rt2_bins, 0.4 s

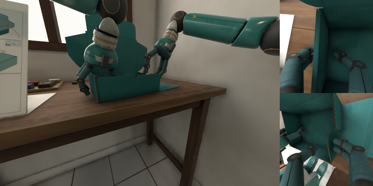R 542 -196 75, -3 52 -85, 28 -82 -51, 36, tips 0 -27 146, 12 26 147, -12 26 147. L 523 16 25, 34 27 -90, 27 -94 -19, 38, tips 0 27 145, 12 -28 147, -12 -28 147. Base. Head -18 16. Camera 176 -29 102, 91 -30 -27, -31 -95 0

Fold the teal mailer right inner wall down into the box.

0 156 72 124 102 129 126 194 128 131 127 128 126 127 128 126 127 128 128 128 128 128 128 144 128 128 127 128 128 128 128 128 128 128 128 128 128 128
